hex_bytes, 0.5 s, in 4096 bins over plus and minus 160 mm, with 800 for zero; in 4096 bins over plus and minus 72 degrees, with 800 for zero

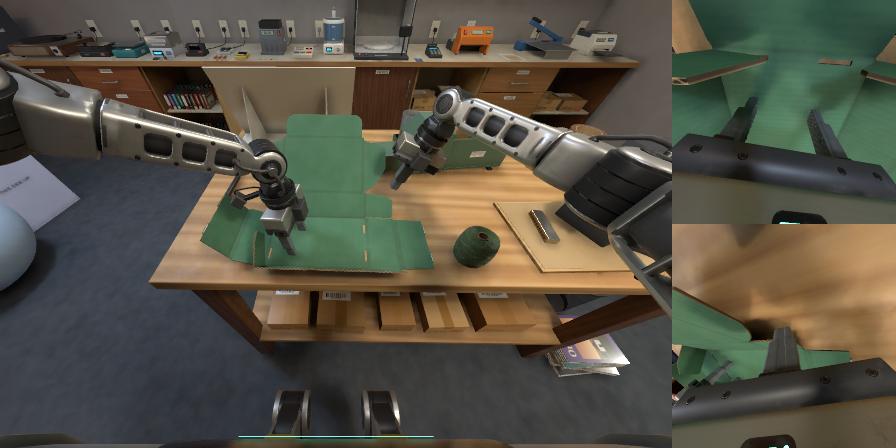R 157 373 471, -37 93 1, 92 37 -11, 0. L -94 423 330, 13 99 -3, 20 0 98, 65. Base. Head 0 49. Camera 439, 0 75 66, 100 0 0

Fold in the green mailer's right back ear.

7EA819906800804806FF5800800800800800800698800800800800800
